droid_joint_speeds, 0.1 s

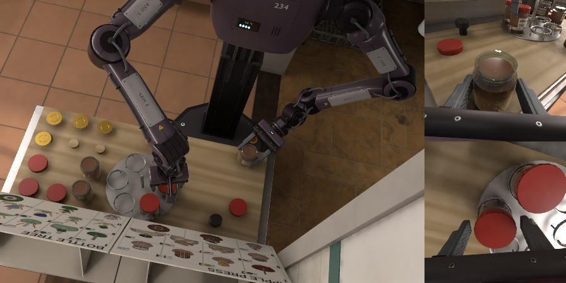R joints 84 30 -110 81 -67 -2 121, 515 -164 972, 0 0 -100, 34 -94 0, 73. L joints 18 54 -102 106 47 -1 -144, 333 76 927, 72 -61 -34, -65 -76 0, 62. Torso joints 902. Base. Camera 953 -112 2227, -44 4 -90, -17 98 13

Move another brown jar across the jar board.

[0.00, 0.00, 0.00, 0.00, 0.00, 0.00, 0.00, 0.34, 0.00, 0.00, 0.00, 0.00, 0.00, 0.00, 0.00, 0.60, 0.000, 0.000, 0.000, 0.00]
